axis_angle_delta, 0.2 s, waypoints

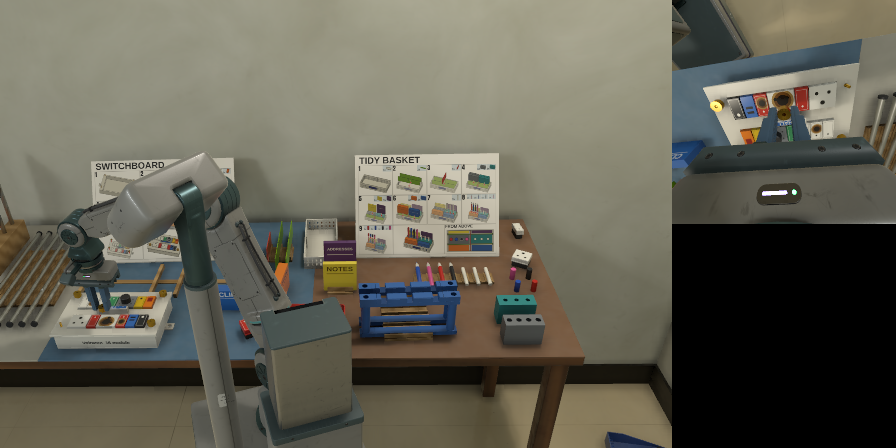R 396 385 109, 1 0 -100, 37 93 1, 19. Base. Camera -884 160 1064, 81 -24 -54, -30 -95 -2

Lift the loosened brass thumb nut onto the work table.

position: -2.8 -11.8 -0.1; rotation: 0.00 0.01 -1.00 57.5; gripper: 0.0
base: 0.0 0.0 0.0
